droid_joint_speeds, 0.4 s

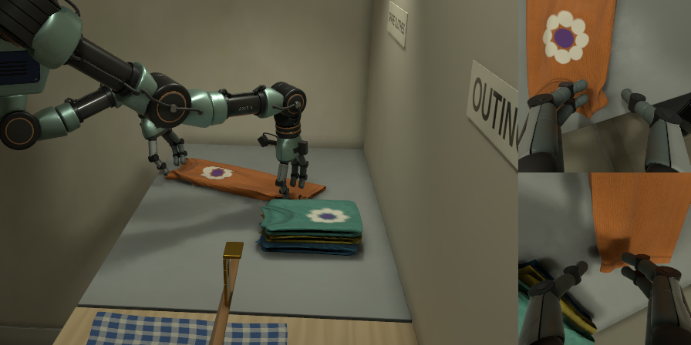R joints 49 -9 40 -1 -80 -30, 678 -121 49, 15 10 -98, 79 58 18, 48, tips 0 -33 146, 12 32 147, -12 32 147. L joints -2 -6 113 7 -92 35, 470 168 48, 32 -21 -92, -80 -58 -15, 47, tips 0 33 145, 12 -32 146, -12 -32 146. Torso joints 751. Base. Camera -94 -1484 628, 42 85 -33, 90 -44 2

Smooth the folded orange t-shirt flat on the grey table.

[0.01, -0.02, 0.19, -0.01, -0.22, 0.03, 0.62, 0.000, 0.000, 0.000, 0.000, 0.000, 0.000, 0.000, 0.000, 0.000, 0.07, 0.11, 0.12, 0.17, -0.14, 0.08, 0.62, 0.000, 0.000, 0.000, 0.000, 0.000, 0.000, 0.000, 0.000, 0.000, 0.000, 0.000, 0.000, 0.000]
